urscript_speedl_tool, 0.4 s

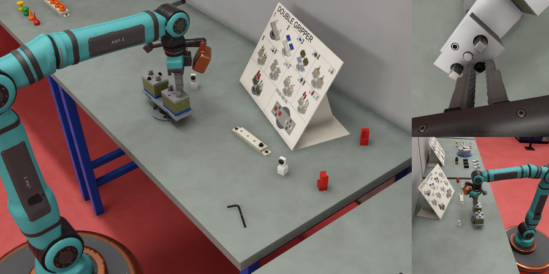R -162 995 1536, 0 100 0, 3 0 100, 15. Base. Camera 1119, -5 62 79, 100 8 0

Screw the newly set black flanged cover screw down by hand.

speedl(in_tool([0.001, 0.000, -0.001, 0.01, 0.01, -2.11]), a=5)
rq_move(221)
set_base([0.000, 0.000, 0.000])
